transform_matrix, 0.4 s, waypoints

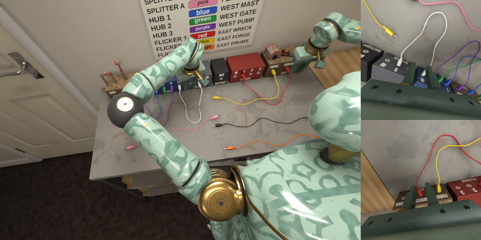R 594 -222 104, 14 0 -99, 0 100 0, 24. L 596 247 108, 17 4 -99, -26 97 0, 27. Base. Camera 83 296 692, 51 2 -86, -13 -99 -9
right matrix: -0.990 0.003 0.138 0.594 0.003 1.000 -0.005 -0.222 -0.139 -0.004 -0.990 0.104; gripper: 0.024
left matrix: -0.952 -0.256 0.167 0.596 -0.252 0.967 0.043 0.247 -0.173 -0.001 -0.985 0.108; gripper: 0.027
base: 0.000 0.000 0.000

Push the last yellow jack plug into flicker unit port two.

right matrix: -0.990 0.003 0.139 0.594 0.003 1.000 -0.004 -0.223 -0.139 -0.004 -0.990 0.104
left matrix: -0.910 -0.381 0.166 0.586 -0.374 0.925 0.071 0.197 -0.181 0.003 -0.983 0.107; gripper: 0.024
